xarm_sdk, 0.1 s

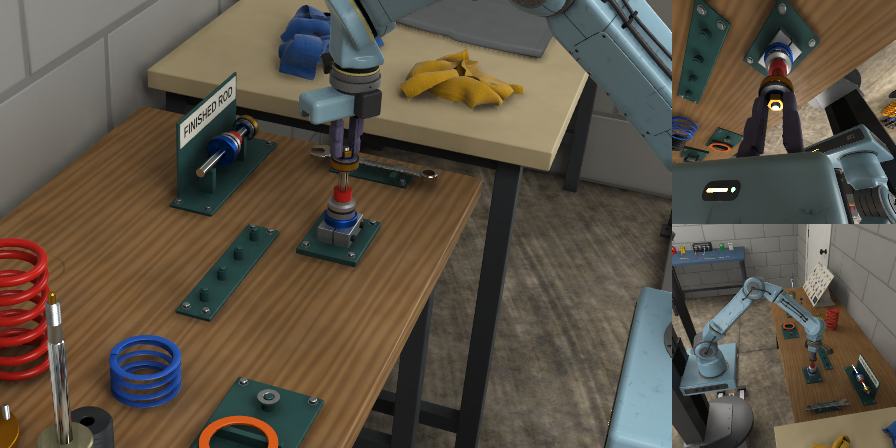R 606 -121 154, 0 0 -100, -60 -80 0, 18. Camera 196 1212 860, 26 -82 -51, -94 -33 6
arm.set_servo_cartesian([606.0, -120.7, 154.5, 179.9, 0.0, -36.6])
arm.set_gripper_position(212)

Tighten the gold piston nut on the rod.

arm.set_servo_cartesian([606.0, -120.4, 154.4, 180.1, 0.0, -37.3])
arm.set_gripper_position(1)
